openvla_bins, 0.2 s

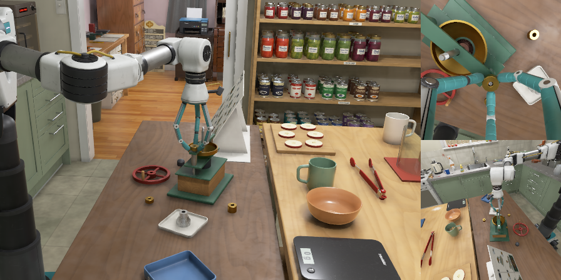R -50 19 1371, -3 93 37, -14 36 -92, 26, tips 0 -20 199, 17 10 199, -17 10 199. Base. Camera 700, 3 -93 -37

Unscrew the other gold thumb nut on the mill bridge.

129 128 127 128 128 128 9 128 139 124 114 119 122 142 120 122 128 128 128
